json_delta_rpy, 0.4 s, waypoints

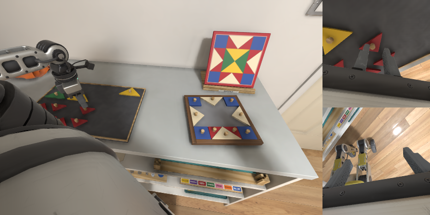R 274 -296 1059, 0 0 -100, 0 -100 0, 110. L 199 545 864, 0 0 -100, -30 -96 0, 29. Base. Head 39 47. Camera 101 50 1253, 53 43 -74, 63 -78 0

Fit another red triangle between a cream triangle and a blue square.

{"right": {"position": {"x": 0.3, "y": 0.1, "z": -0.1}}, "left": {"position": {"x": -4.9, "y": 10.4, "z": -8.2}, "rotation": {"roll": 0.4, "pitch": 0.2, "yaw": -0.2}}, "base": {"forward": -0.2, "left": 0.0, "turn_left": 0.0}, "head": {"pan": -0.1, "tilt": 0.0}}
